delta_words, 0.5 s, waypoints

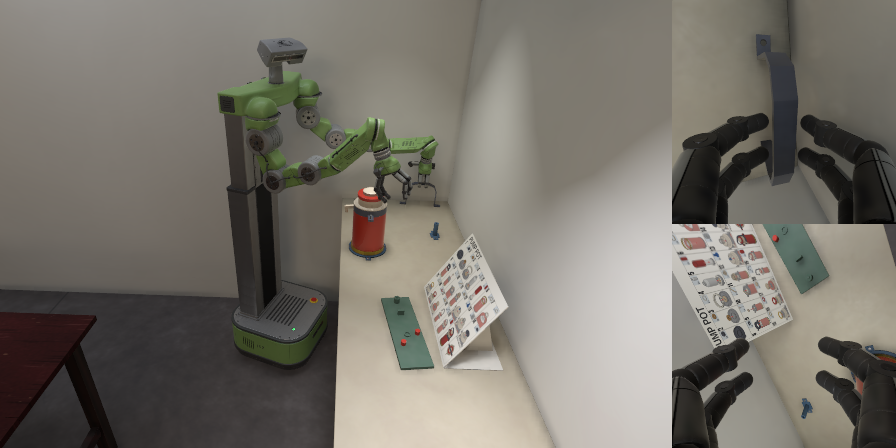R 234 680 1416, 37 91 -17, -82 41 41, 64, tips 19 -40 146, 18 40 146, -18 40 146, -18 -40 146. L 492 953 2152, 4 96 27, 14 -28 95, 29, tips 18 23 146, 18 -22 147, -18 -23 147, -18 22 147. Base. Camera 1086, 1 49 87, 100 -2 0

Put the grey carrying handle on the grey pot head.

R right 0 tipaway 0 open 1t500500500i500500500m500500500r500499500 L right 0 close 24t500489497i500514497m500514496r500486496 B500500500
